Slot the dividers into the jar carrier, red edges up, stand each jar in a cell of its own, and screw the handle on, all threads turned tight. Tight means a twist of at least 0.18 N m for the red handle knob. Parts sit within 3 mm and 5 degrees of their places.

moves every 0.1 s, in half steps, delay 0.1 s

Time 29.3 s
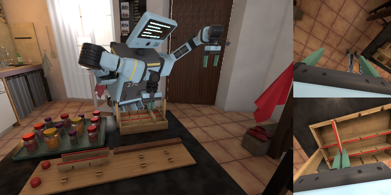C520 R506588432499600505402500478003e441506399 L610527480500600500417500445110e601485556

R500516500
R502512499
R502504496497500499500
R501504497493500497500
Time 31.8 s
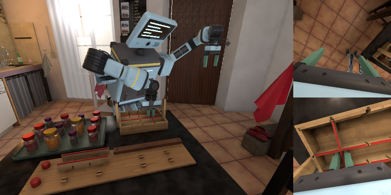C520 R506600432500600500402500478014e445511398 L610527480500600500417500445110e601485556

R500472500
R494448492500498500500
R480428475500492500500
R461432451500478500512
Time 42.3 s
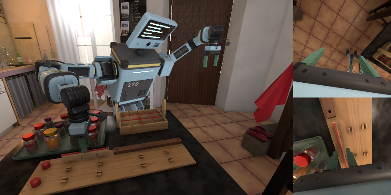C520 R441590355500600500522500402026e384522406 L610527480500600500417500445110e601485556

R500520500
R498540501
R498546501
R498540501500498500474
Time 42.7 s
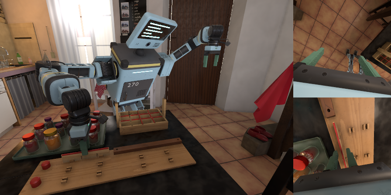C520 R441594356500600500522500402026e384524406 L610527480500600500417500445110e601485556

R498526501
hold
hold
R500496500
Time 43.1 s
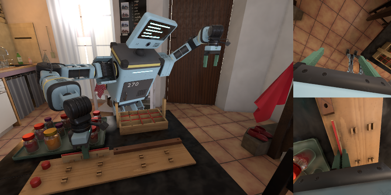C520 R440600356500600500523500403003e385525405 L610527480500600500417500445110e601485556

R500474500
R505450504499498498500
R521436527500482500500e493476507
R539440553501464502500e498476504
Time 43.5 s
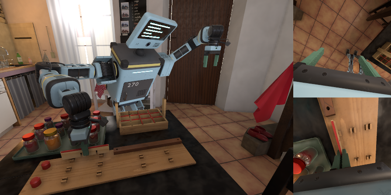C520 R441594356500600500523500403003e384524406 L610527480500600500417500445110e601485556

R561462577499448503500e503482501
R572488594499436503500e513490494
R578496602501432502500e525488487
R579498603501430502500e536486482
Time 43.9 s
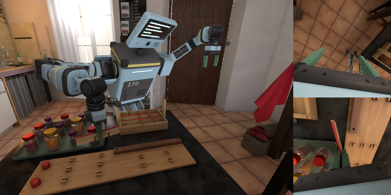C520 R452586372499600498557499418003e384520406 L610527480500600500417500445110e601485556

R579498601500430500500e544484479
R579498603500430500500e555480477
R572498604500428500500
R561498606500426500500
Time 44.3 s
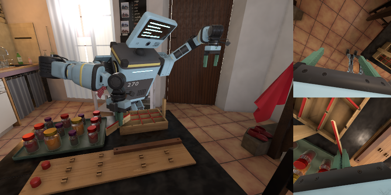C520 R469585395499600497591500458003e394516402 L610526480500600500417500445110e601485556

R533498611500430500500
R507500612500438500500e530484494
R495510584500456500500e518492495
R493520549500474500500
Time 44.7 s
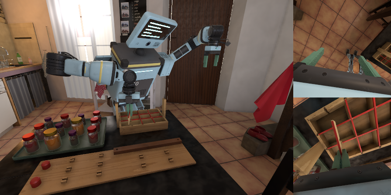C520 R476585419500600495600500510003e404513399 L610527480500600501417500445110e601485556

R495516521
hold
hold
R502500499500500500500
hold
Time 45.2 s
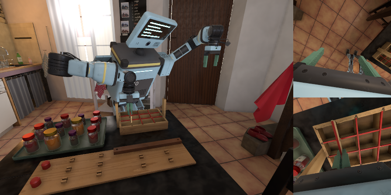C520 R475588425501600495598500521003e406514398 L610527480500600500417500445110e601485556

R502500496
R503498493
R502502496
R500506500
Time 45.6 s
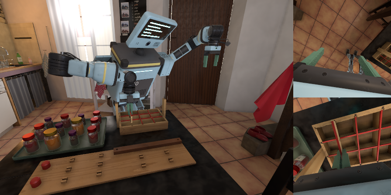C520 R475588425501600495598500521003e406514398 L610527480500600500417500445110e601485556

R500512500
R500516500
R499512503
R499504503
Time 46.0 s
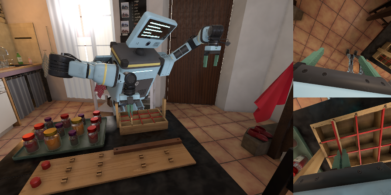C520 R475590425501600495598500521003e407516398 L610527480500600500417500445110e601485556

R499504503506500501500
R500508500510500500500
R500510500508500502500
R499514498503500501500
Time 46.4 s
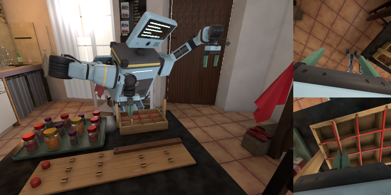C520 R475591425501600499598500521003e406517397 L610527480500600500417500445110e601485556

R501522497
R500528500
R500530500e508510497
R500528500e510506498
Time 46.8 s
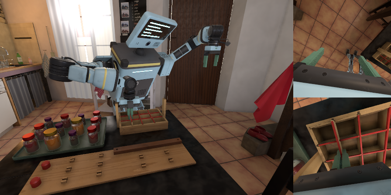C520 R475596425500600500598500521003e407519397 L610527480500600500417500445110e601485556

R500520500
R500514500
R500510500
hold
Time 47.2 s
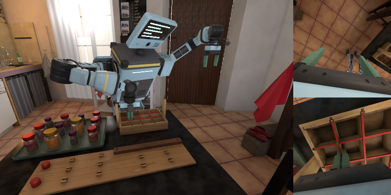C520 R475600425501600500598500521003e408521396 L610526480500600500417500445110e601485556

hold
R500500500500500500500
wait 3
R500500500500500500511
hold
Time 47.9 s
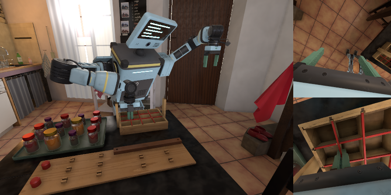C520 R475600425501600500598499522003e408521396 L610527480500600500417500445110e601485556

hold
hold
R500492500
R500472500501500502500
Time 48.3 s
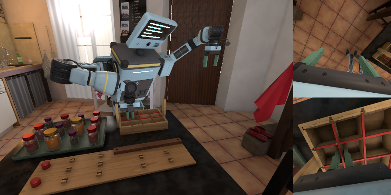C520 R475600425501600500598499522014e408521396 L610527480500600500417500445110e601485556

R501444497
R500410493
R499402484500514500500e471450518
R494424467500544500500
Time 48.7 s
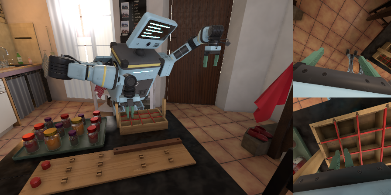C520 R475589424500600500598500522014e405516398 L610527480500600500417500445110e601485556

R493454451500572500540
R489480439500588500540e475498510
R487492436500596500535e477500509
R479496439500598500500e471504511
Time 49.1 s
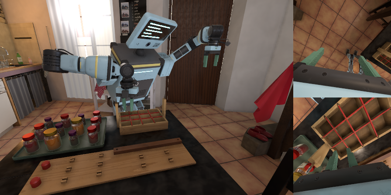C520 R474577414500600500597500474035e399511401 L610526480500600500417500445110e601485556

R471498447500598500500e465524509
R458500456498598501500
R447500466498596501500
R437498473498596501500
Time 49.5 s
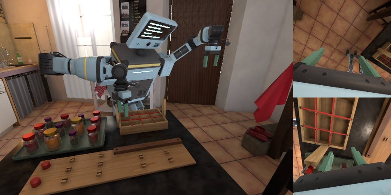C520 R468577402500600501553500415056e391515404 L610527480500600500417500445110e601485556

R434498478498596501500
R432498476498598501500
R435498470500598500500
R441498463500596500500
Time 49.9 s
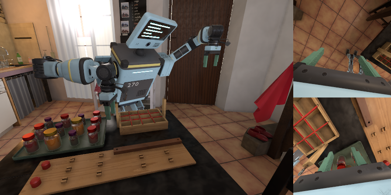C520 R454576396500600500482500402056e378520410 L610527480500600500417500445110e601485556

R443500459498596501500
R446500457499596503500
R452498458499586503500
R464498469498564501500
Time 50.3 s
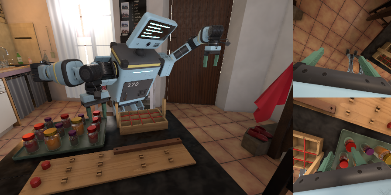C520 R441576388500600500420500439056e370525416 L610527480500600500417500445110e601485556

R476500480498542501500
R490500492500518500500
R499500498
hold
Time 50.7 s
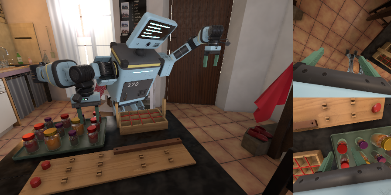C520 R436575383500600500405500470056e368527418 L610527480500600500417500445110e601485556

hold
B497501500
B487505500
B473511500
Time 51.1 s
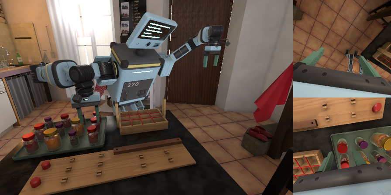C520 R436576383500600500405500469056e368527419 L610527480500600501417500445110e601485557

B461517500
B456519500
B461516500
B473511500
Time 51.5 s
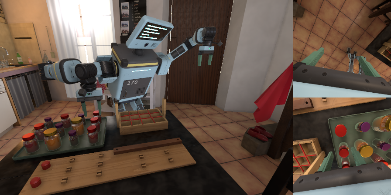C520 R432575402500600500405500469056e365527434 L607526499500600500417500445110e598485572

B489505500
hold
hold
hold
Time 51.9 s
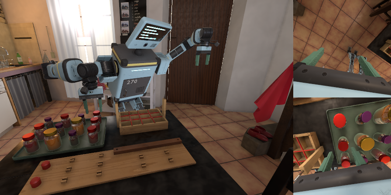C520 R432576406500600500405500469056e363527442 L606527504500600500417500445110e597485580

hold
hold
hold
hold
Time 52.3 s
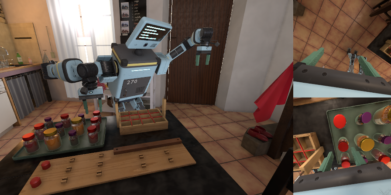C520 R432575406500600500405500469056e364527442 L606527503500600500417500445110e597485580

R497514499e497492502 Le501492502
R494530502500502500500
R494536502
R494532502
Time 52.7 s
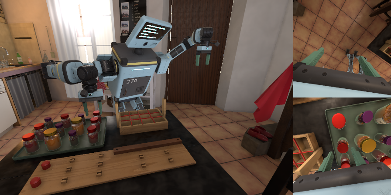C520 R431580407500600500405500470056e363526442 L606527504500600500417500445110e597484580

R497516499
hold
R500500500
hold
R500502500
R500510500
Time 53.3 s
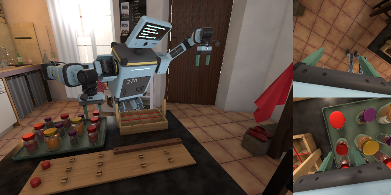C520 R431583407500600500405500470056e363527443 L606527504500600500417500445110e597484580

R500520500
R500524500
R499522498501500502460
R499514498498500501460
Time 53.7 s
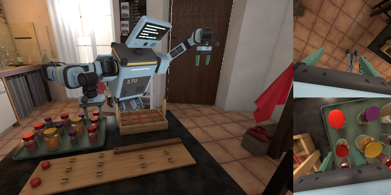C520 R431586407500600500405500470056e363528443 L606527504500600500417500445110e597484580

R500504500500500500460
R500500500500500500460
R500496500
R503478501
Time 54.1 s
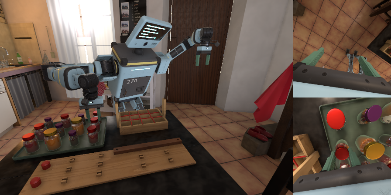C520 R430588406500600500405500470039e363528443 L606527504500600500417500445110e597484580

R510456500
R539440497500490500500
R571436494500480500500
R598456493500472500500
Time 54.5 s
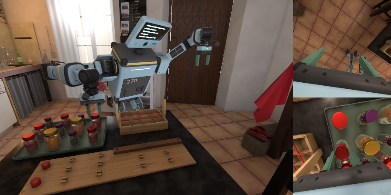C520 R434580406500600500406500467039e365526440 L606526504500600500417500445110e597484580

R610480497500466500500e588460441
R617492507500466500500e590462447
R616492520499468498500e593470455
R612494535499464498500e593478462
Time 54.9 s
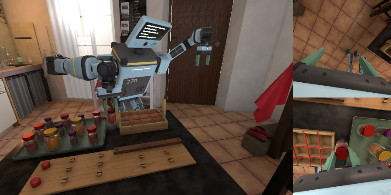C520 R457574406499600500416499446039e384517428 L606527503500600501417500445110e597484580

R607492545500462500500e593480469
R606492551502462499500e595482476
R604492555502464499500e592484482
R603492558499464498500e599486488
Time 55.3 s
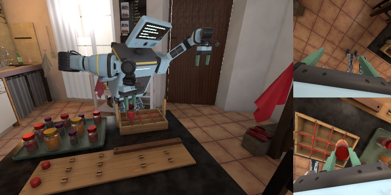C520 R481573416499600500434500425039e405513421 L606527503500600501417500445110e597484580

R601492559499466498500e599484495
R600492557502466499500
R592494553502468499500
R572494540499476498500
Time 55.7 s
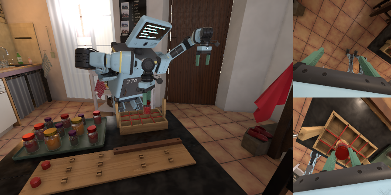C520 R503571429500600500457500410039e427510420 L606527504500600501417500445110e597484580

R547496526499484498500
R522496514500492500500
R505498504
hold
